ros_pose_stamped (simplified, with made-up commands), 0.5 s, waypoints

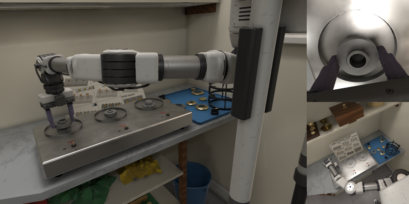R 678 485 933, 0 -1 -100, 23 -97 1, 65. Base. Camera -146 518 1269, 83 -44 -35, -48 -87 -6
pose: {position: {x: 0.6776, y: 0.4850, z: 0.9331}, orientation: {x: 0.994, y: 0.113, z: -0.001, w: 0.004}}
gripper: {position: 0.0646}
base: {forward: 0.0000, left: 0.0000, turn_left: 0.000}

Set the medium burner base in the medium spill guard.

pose: {position: {x: 0.6776, y: 0.4849, z: 0.9201}, orientation: {x: 0.994, y: 0.113, z: -0.001, w: 0.004}}
gripper: {position: 0.0756}
base: {forward: -0.0001, left: -0.0001, turn_left: 0.000}
